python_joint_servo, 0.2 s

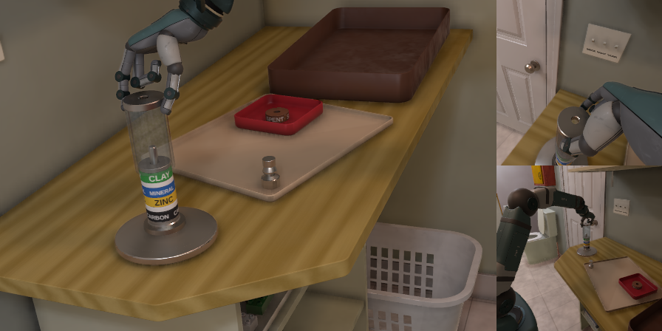R joints -15 27 78 30 42, 722 218 218, 14 45 -88, 96 -29 0, 34, tips 15 13 124, 15 79 126, 6 45 63. Torso joints 530. Base. Camera 374 1159 565, 20 -89 -42, -98 -17 -10
arm.servo_j([-0.269, 0.472, 1.357, 0.520, 0.731])
arm.gripper.move(0.034)
arm.move_thumb(0.015, 0.013, 0.124)
arm.move_index(0.015, 0.079, 0.126)
arm.move_middle(0.006, 0.045, 0.063)
torso.move(0.530)
base.move(0.000, 0.000, 0.000)

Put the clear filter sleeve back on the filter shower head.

arm.servo_j([-0.268, 0.473, 1.380, 0.496, 0.730])
arm.gripper.move(0.019)
arm.move_thumb(0.016, 0.030, 0.122)
arm.move_index(0.017, 0.063, 0.123)
